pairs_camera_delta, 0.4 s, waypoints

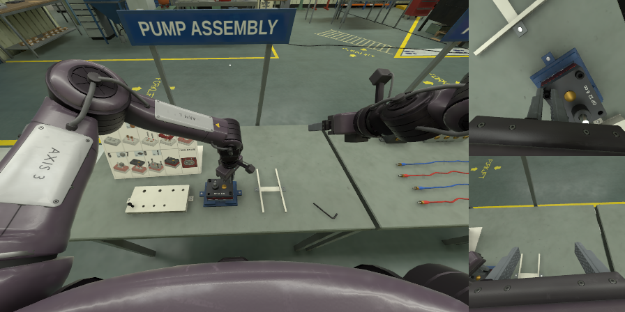R 279 -88 463, -8 -11 99, 99 -9 7, 92. L -17 98 675, 0 62 79, -60 63 -49, 11. Base. Camera 675, 0 -62 -78

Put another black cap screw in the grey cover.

R: position x=+0 y=+0 z=+0 rotation rx=+0.0 ry=+0.1 rz=+0.0 | L: position x=+0 y=+0 z=-1 rotation rx=+0.0 ry=+9.7 rz=+12.8 grip=+15 | base forward=+0 left=+0 turn_left=+0.0
